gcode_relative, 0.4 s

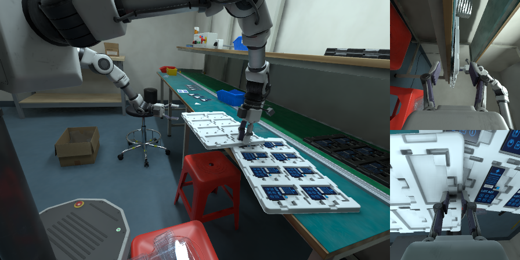R 449 -615 790, -7 3 -100, -70 -72 3, 26. L 621 -189 760, 25 -97 2, 3 3 100, 62. Camera -229 -709 1104, 83 38 -41, 45 -89 8

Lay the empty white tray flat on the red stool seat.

T1 G91 G1 X28.5 Y41.6 Z-0.1 A-1.0 B0.7 C2.1 S21.8
T2 G91 G1 X0.2 Y-6.6 Z-0.2 A0.0 B0.0 C0.0 S40.2
